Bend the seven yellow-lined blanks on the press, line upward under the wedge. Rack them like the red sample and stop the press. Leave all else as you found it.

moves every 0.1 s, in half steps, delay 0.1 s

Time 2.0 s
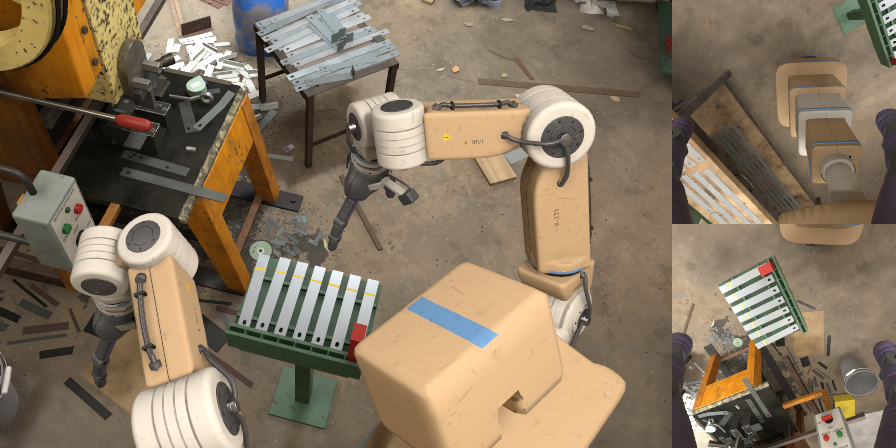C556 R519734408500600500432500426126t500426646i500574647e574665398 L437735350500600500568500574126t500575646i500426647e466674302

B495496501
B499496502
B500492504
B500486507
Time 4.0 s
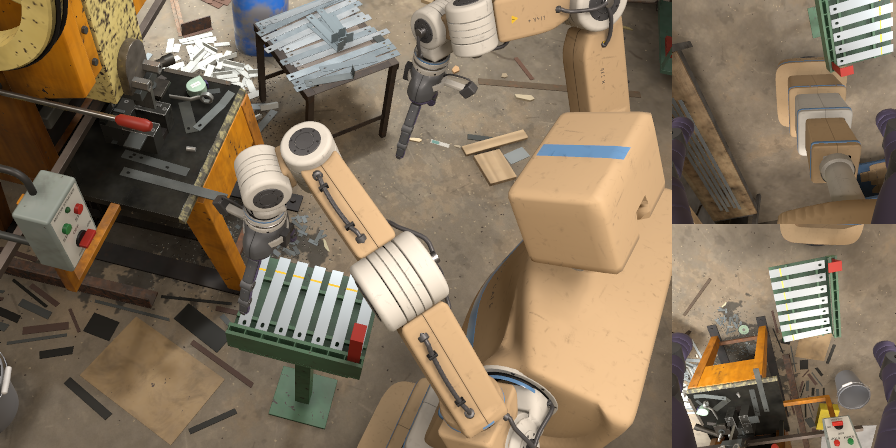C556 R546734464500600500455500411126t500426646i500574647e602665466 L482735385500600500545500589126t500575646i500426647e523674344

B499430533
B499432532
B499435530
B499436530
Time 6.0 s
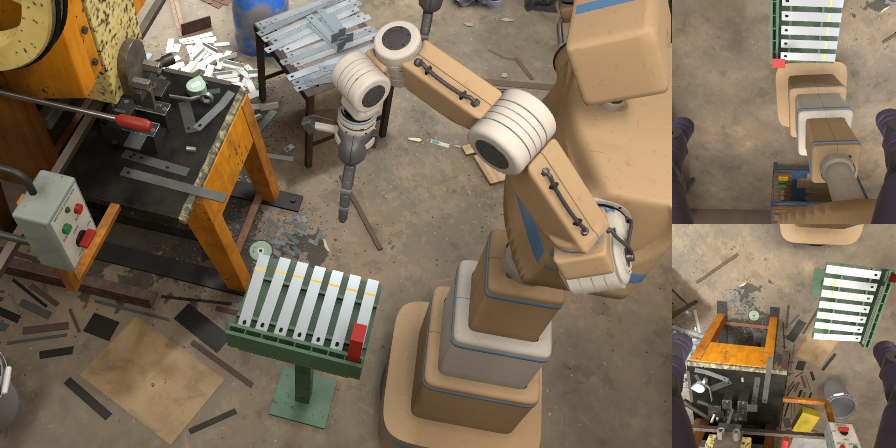C556 R553733522500600500482500402126t500426646i500574647e607664544 L514735429500600500518500598126t500575646i500426647e566673404

B505475535
B506469543
B507465549
B509459557
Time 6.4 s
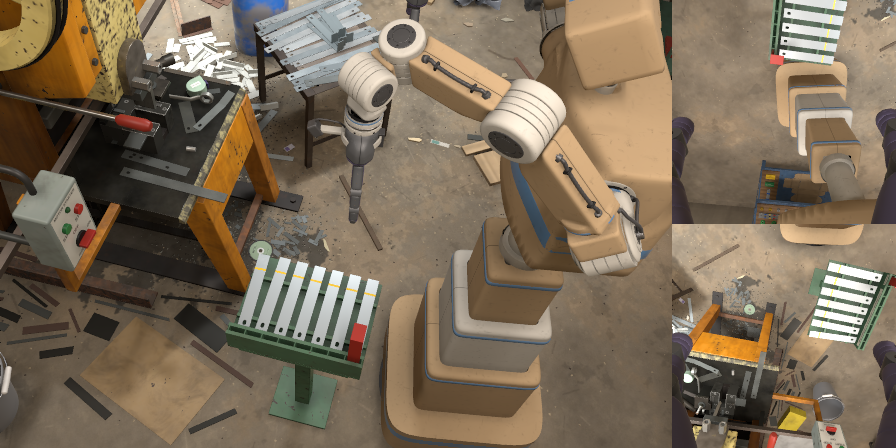C556 R545733526500600500493500400126t500426646i500574647e598665552 L517735428500600500507500600126t500575646i500426647e571674409

B510456562
B511451568
B512448573
B513445577
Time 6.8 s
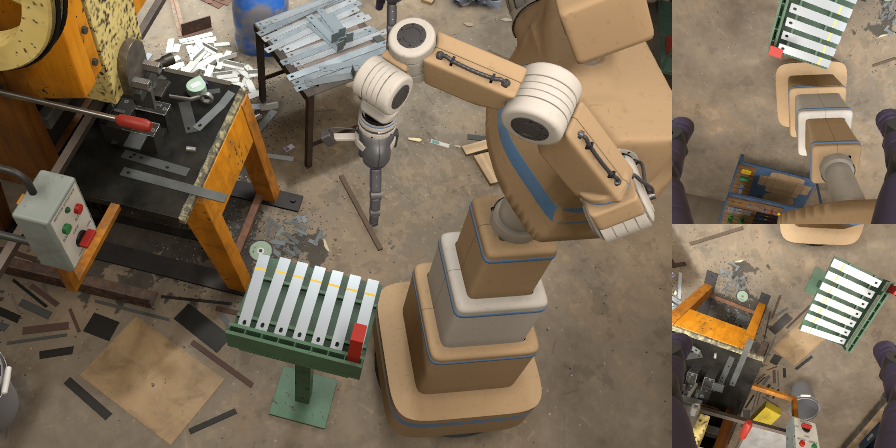C556 R532733528500600500512500401126t500426646i500574647e579665564 L522735428500600500488500599126t500575646i500426647e578674418

B514442581
B514441583
B514440584
B514439585
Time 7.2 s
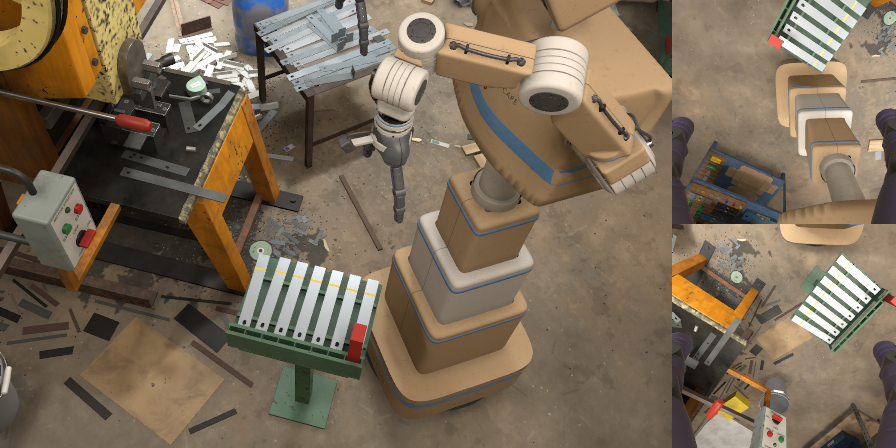C556 R514733528500600500536500407126t500426646i500574647e552665573 L529735428500600500464500593126t500575646i500426647e586674432

B514440584
B515440585
B515442582
B514443580
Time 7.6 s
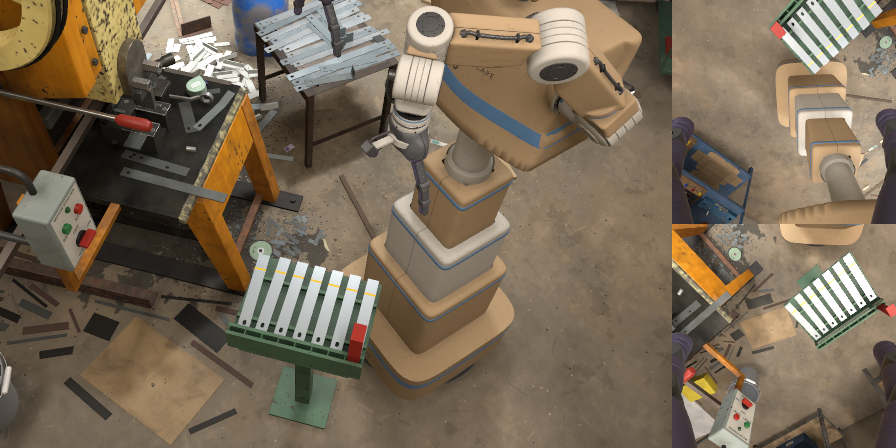C556 R496733524500600500557500418126t500426646i500574647e522665577 L536735431500600500442500582126t500575646i500426647e590674448

B512446576
B511449571
B511453565
B510457560
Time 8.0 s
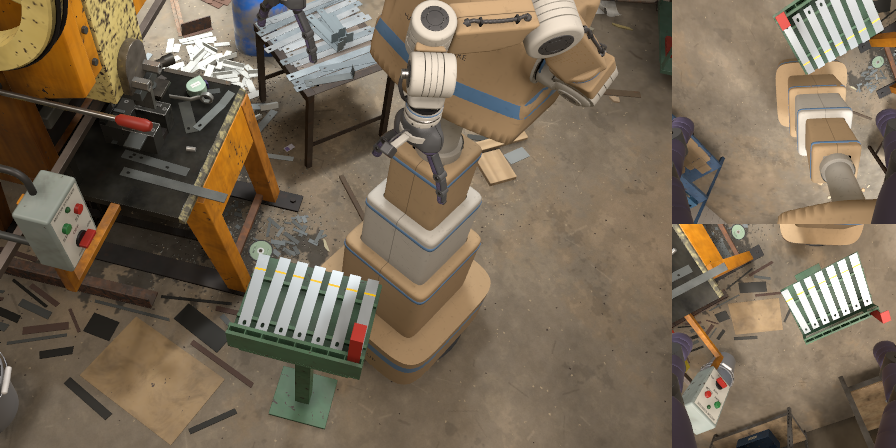C556 R482734516500600500574500433126t500426646i500574647e495665574 L541735434500600500426500567126t500575646i500426647e590674463

B508462554
B507466547
B506471540
B505477532
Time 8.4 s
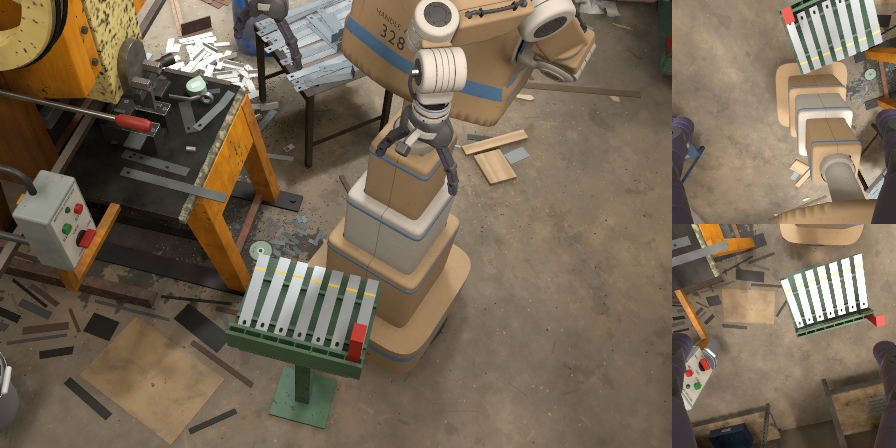C556 R473733509500600500583500445126t500426646i500574647e477664567 L544735437500600500417500555126t500575646i500426647e588673474

B503484523
B502489515
hold
hold
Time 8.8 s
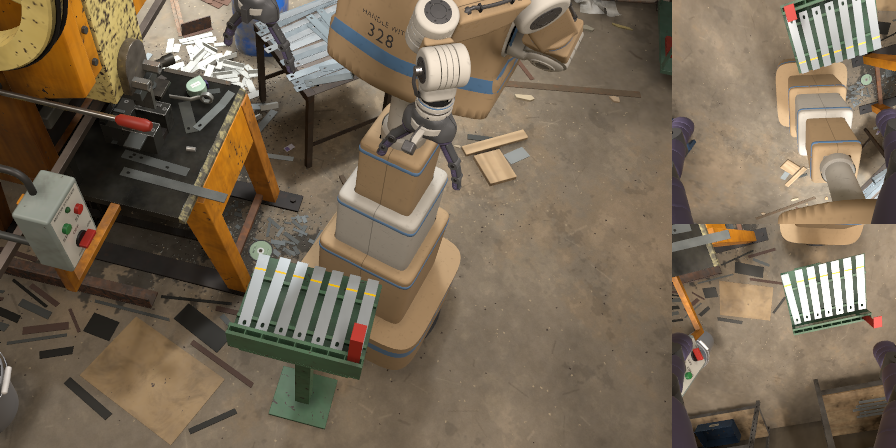C556 R470734506500600500587500450126t500426646i500574647e468664563 L545735438500600500413500550126t500575646i500426647e587673478

hold
R496500500498502502500t500505500i500495500 L508502497500500502500t500489500i500511500
R484504497494504504500 L509504491498498506500t500488500i500512500
R469508492489508507500t500504500i500496500 L516510479497498512500t500489500i500511500e553498464
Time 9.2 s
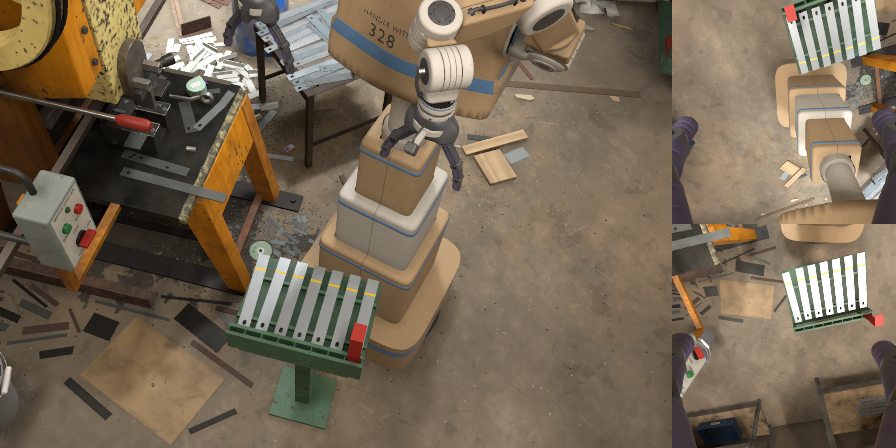C556 R470734506500600499586500450126t500427646i500572647e468665564 L546735437500600500413500550126t500572646i500429647e587673478

R457510487483512511500t500504500i500496500 L523516464497498518500t500493499i500510499
R442514483479516516500i500496500 L532522449496496526500t500494500i500511500
R432518479475520518500t500503500i500496500 L537526439495494535500t500494500i500511500
R426522478472520520500t500503500i500496500 L543528430493492539500t500494500i500512500
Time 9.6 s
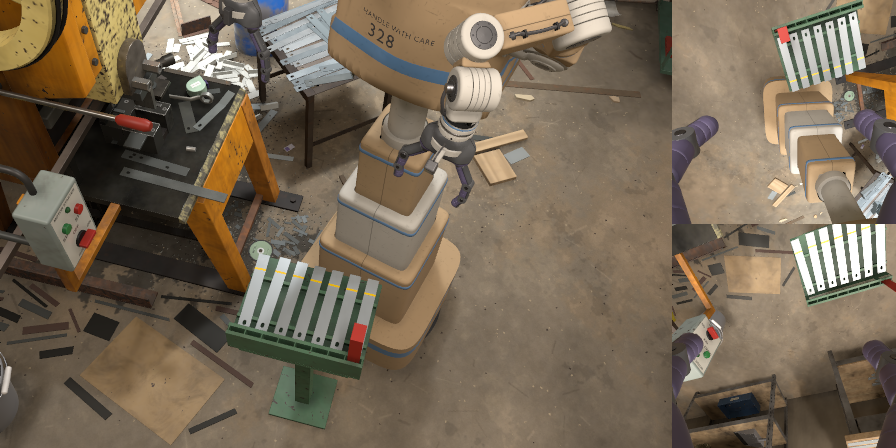C556 R460736503492599489582500443116t500433646i500566647e462667567 L549739430488599498413490548098t500559646i500444647e602674468

R426522478472520520500i500496500 L544530426493494539500t500493500i500512500
R422520478472520520500t500503500e456530507 L542530426493494539500t500493500i500512500
R420522478472522522500t500503500i500497500e458532503 L542534426493492539500t500492500i500512500
R422522478472522522500t500503500i500497500 L540532429493492539500t500492500i500512500
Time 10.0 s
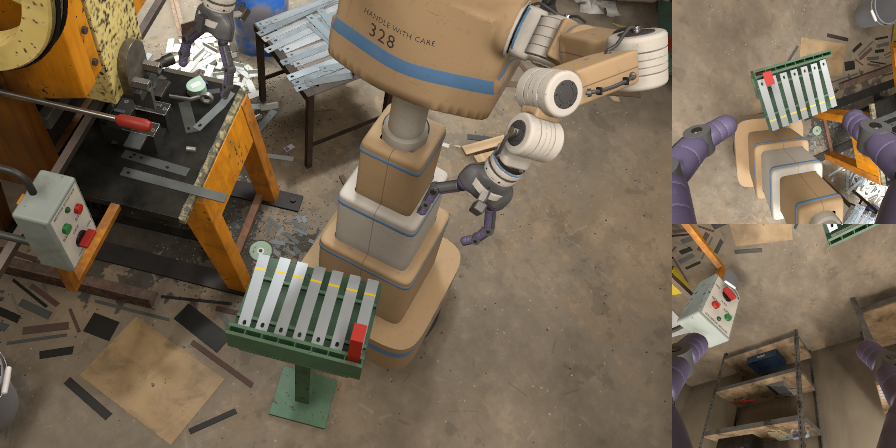C556 R441742496473592471571498430107t500437646i500561647e453672571 L558747412458590492417465544073t500549646i500460647e628685456

R420524478470522520500t500503500i500497500 L542534424493494541500t500492500i500512500
R420522478470520520500t500503500i500496500e459544493 L542532426493494539500t500492500i500511500
R420522476472520522500t500503500 L539530435493494535500t500489500i500505500
R420524476472522522500t500501500i500496500e466546481 L530524447494494529500t500488500i500504500
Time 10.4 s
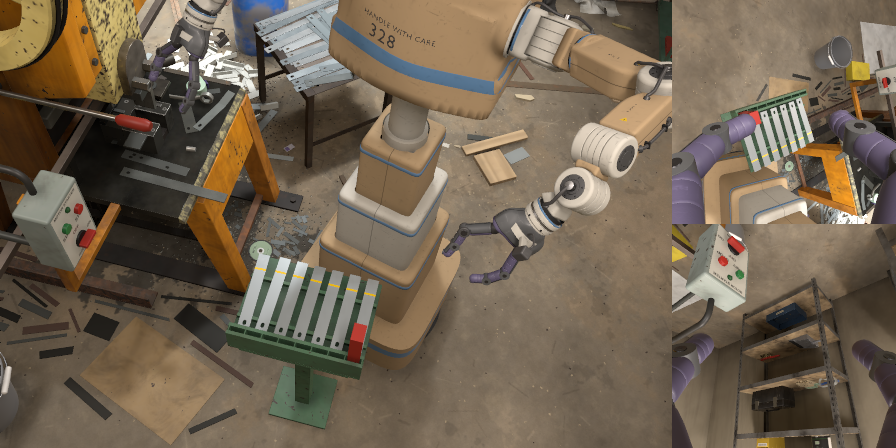C556 R424747490455579458560492421099t500441647i500557647e445679571 L566754396435575486428445543049t500539646i500473647e645700452

R418524476470522520500t500497500i500496500e466552479 L525518458496494524500t500488500
R420524478472520520500i500496500e466558479 L514510475497498516500t500497499i500507498
R420524478472520520500i500496500e468562474 L509506487497498508500t500489496i500520493
R418524478470522522500i500496500e470568474 Lt500495499i500506499
